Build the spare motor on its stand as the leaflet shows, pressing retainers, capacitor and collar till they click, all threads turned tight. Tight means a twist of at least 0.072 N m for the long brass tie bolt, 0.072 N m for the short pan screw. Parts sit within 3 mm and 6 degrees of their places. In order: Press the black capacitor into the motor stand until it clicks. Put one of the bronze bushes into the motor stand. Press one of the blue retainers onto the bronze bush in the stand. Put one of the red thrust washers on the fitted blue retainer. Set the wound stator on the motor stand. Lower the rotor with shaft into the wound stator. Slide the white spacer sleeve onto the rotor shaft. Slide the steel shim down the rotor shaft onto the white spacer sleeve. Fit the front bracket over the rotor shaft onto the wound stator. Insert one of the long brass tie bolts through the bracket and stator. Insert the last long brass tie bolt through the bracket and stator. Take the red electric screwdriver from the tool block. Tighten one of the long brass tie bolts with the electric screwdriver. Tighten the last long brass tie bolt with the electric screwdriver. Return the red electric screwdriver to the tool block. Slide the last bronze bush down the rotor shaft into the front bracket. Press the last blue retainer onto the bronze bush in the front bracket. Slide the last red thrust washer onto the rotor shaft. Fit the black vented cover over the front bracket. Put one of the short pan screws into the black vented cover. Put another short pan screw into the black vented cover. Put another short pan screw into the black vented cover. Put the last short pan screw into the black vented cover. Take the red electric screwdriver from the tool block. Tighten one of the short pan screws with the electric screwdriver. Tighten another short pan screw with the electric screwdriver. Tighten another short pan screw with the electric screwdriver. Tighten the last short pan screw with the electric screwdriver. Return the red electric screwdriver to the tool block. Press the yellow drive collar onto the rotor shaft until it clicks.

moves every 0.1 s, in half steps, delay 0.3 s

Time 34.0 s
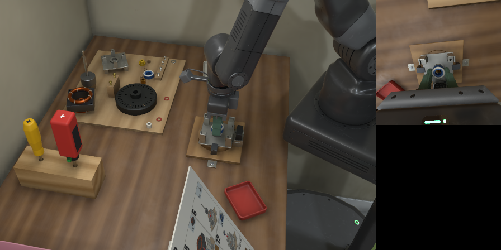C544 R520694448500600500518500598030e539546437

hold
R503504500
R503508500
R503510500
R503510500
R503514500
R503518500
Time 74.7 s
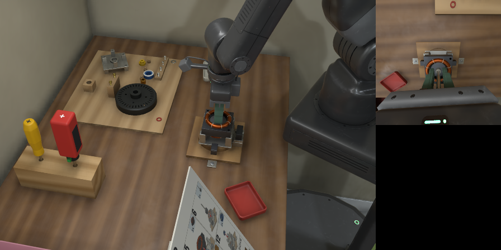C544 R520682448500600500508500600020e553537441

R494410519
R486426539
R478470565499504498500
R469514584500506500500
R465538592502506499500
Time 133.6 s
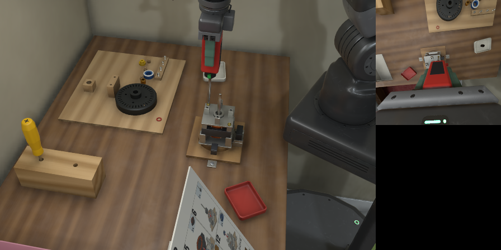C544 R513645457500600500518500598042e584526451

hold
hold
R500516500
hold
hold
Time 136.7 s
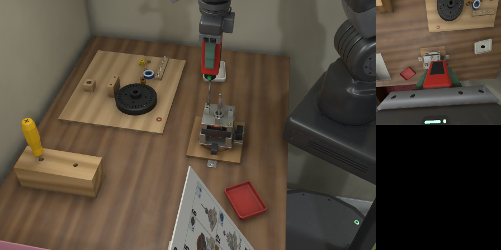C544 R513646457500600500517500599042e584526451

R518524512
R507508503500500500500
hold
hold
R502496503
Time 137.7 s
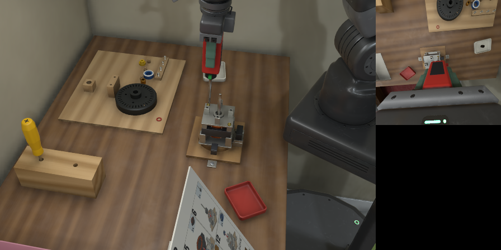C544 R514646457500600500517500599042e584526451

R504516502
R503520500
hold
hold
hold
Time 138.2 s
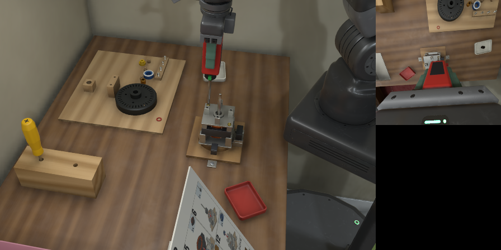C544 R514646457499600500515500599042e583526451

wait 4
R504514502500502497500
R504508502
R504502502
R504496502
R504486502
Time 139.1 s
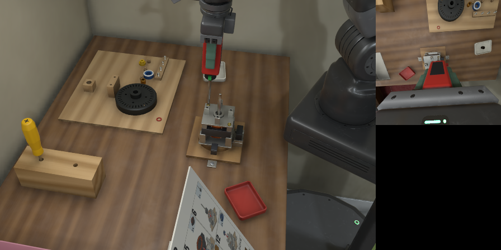C544 R514646457499600500515500599042e584526451

R500474500
R486456490
R465442478
R442468463
R418496451
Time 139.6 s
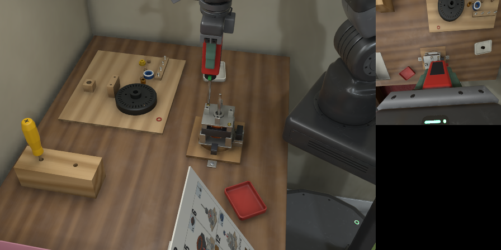C544 R513645457500600500515500599042e585526451

R406506444
R406508444498502501500
R409508445
R410508446
R409508445
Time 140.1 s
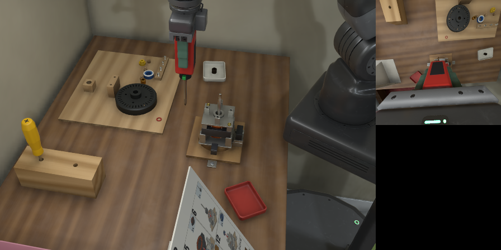C544 R493639444501600501516499599042e568530446

R409508445
R409506445498502501500
R410506446
R410508446
R412508445
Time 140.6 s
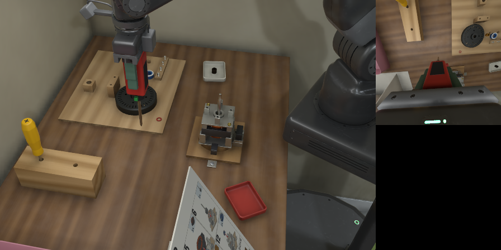C544 R467642429501600500517500599042e547541437

R413510447
R418514451500502503500
R444522466
R473524483
R494512495
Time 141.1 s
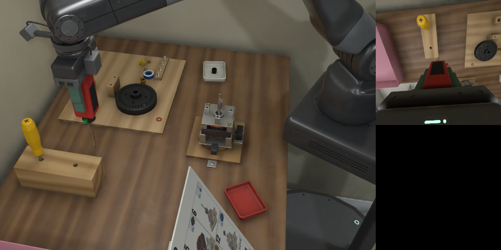C544 R442645414501600500518500598042e527559427

R502502499500500500500
hold
hold
R501504502
R501512502
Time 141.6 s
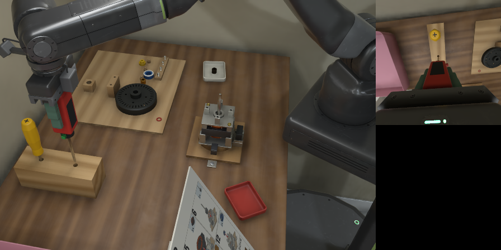C544 R436650410500600500519500598042e523564425

R503520500
R502526499
R502540499
R503550500
R503550500
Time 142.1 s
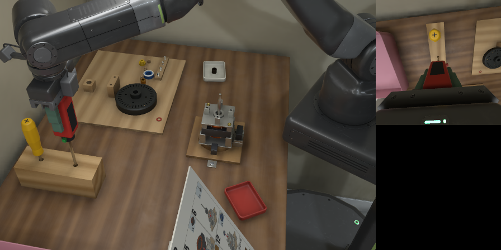C544 R436654410500600500519500598042e522566425

R503540500
R504526499
R503514500500500500518
hold
R503498500
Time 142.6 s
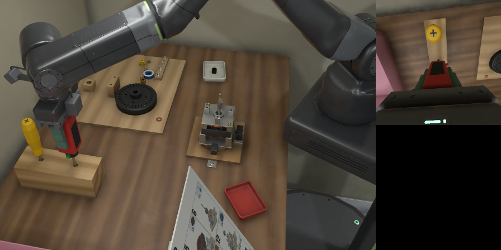C544 R435667410500600500519500598042e519570424

hold
hold
hold
R503492500
R504466502
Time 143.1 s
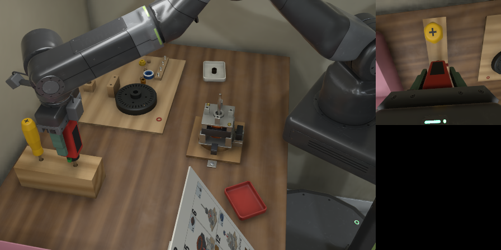C544 R435668410500600500519500598060e519571424

R504438502
R504418502
R504410502
R506402508
R511406522500502500468
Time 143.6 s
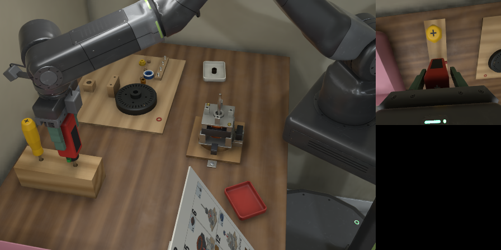C544 R436660410500600500519500598060e522566425

R520450552500516500500
R526502577498532501500
R531536591500536500500
R532548593500534500500
R531552591500532500500
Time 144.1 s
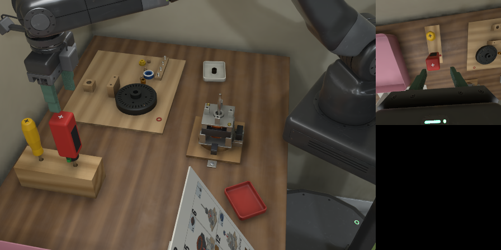C544 R438641418500600500527500596047e528557432

R531552591500532500500
R531552591500532500500
R532552593500532500500
R532552593500532500500
R531552591501532502500
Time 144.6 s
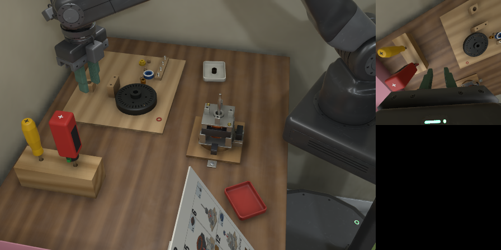C544 R446654443500600499556501583028e529554443

R531552591501532502500
R532552593500532500500
R532552593500532500500
R531552591500532500500
R531552591500532500500
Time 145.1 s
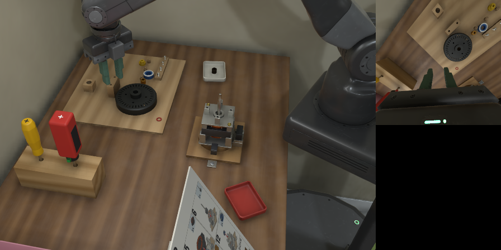C544 R454670469499600499579501562028e526555455

R531550591500532500500
R530552587503534500500
R527552579503534500500
R521552556500520500500
R513546535
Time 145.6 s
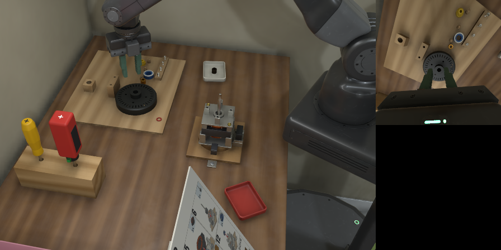C544 R462685494499600499594501535028e522561469

R506526515
R503506505
hold
R502498499
hold
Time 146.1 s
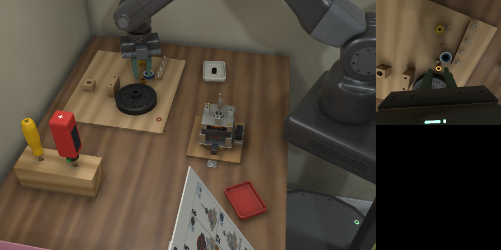C544 R465696505499600499597501523028e519567476

hold
hold
R502498499
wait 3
R503512500501502502500
R504526502
R503526500
R501516502
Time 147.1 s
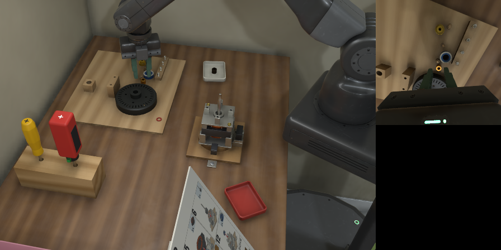C544 R465696505499600499597501523028e518567475

hold
R503500500
R502498499500500500483
hold
hold
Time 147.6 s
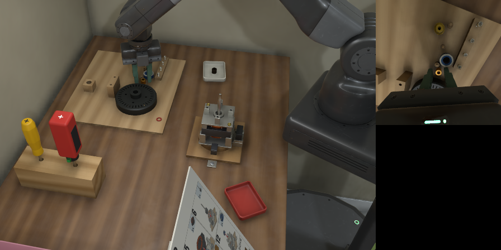C544 R465701505499600500598501522028e516570476

R503498500
hold
hold
hold
hold
R507470495
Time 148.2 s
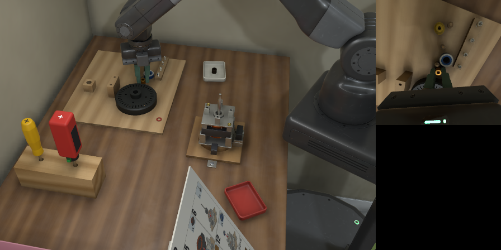C544 R466701505499600500598501522014e516570476

R513442488500498500500
R527434473500486500500
R542442460500474500500
R555448446502466499500
R561450437502462499500
R564452435500460500500
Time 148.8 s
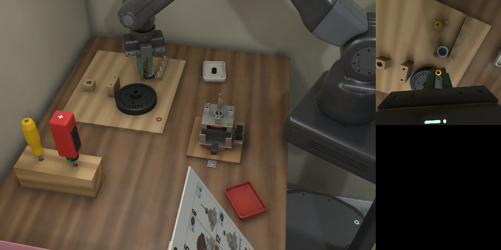C544 R471688500499600500595501532014e525559471

R565454436499460498500
R564454435499462498500
R564454435500462500500
R564454435500462500500
R564454435499462498500
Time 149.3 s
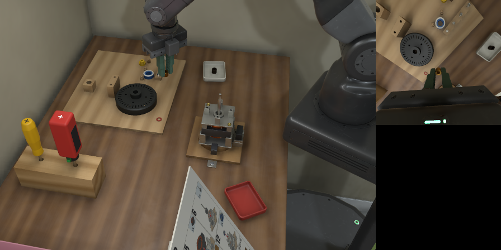C544 R488676482499600500577501564014e541544460

R564454435499460498500
R564454435500460500500
R564454435500462500500
R564456435499462498500
R558462441499462498500
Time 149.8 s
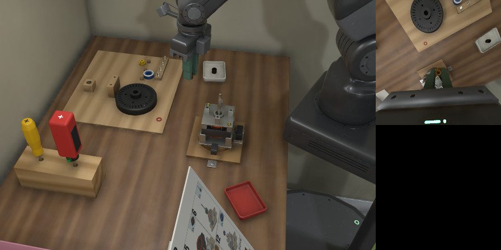C544 R505663464498600500547500588014e562532451

R550472449499464498500
R534492466499478498500
R519510479
R507512490
R502504499500500500500
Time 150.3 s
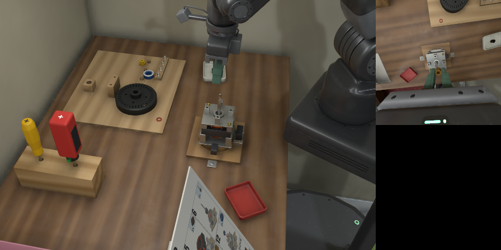C544 R519655449499600500518500598014e581527449

R501500502
hold
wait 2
R500500503
hold
hold
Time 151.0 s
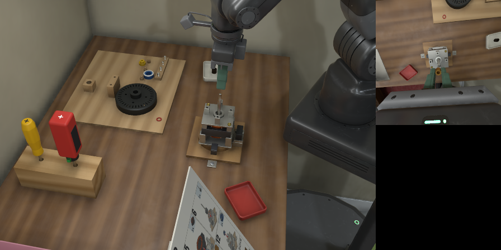C544 R520657448499600500517500598014e580527448

hold
R500514500
R500530500
R500542500
R501544502
R501532502
R501516502
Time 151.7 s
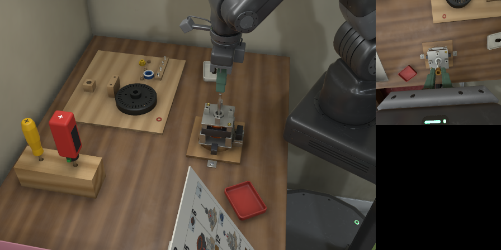C544 R520661448499600500517500598014e574529446

R501508502
R501506502
hold
hold
R503500500
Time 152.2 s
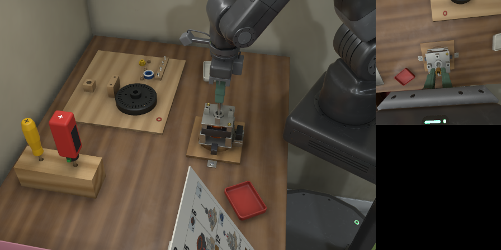C544 R520668448499600500517500598014e568530445

hold
R501502502
R501514502
R500528500
R500538500
R501540502
R501530502
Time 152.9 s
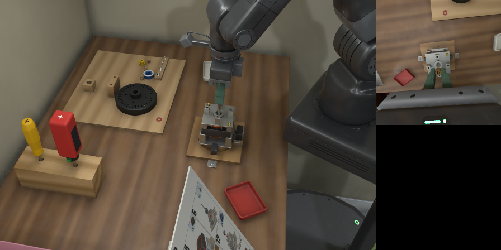C544 R520671448499600500517500598014e564532444

R500516500
R503508500
R501506502
hold
R501506502
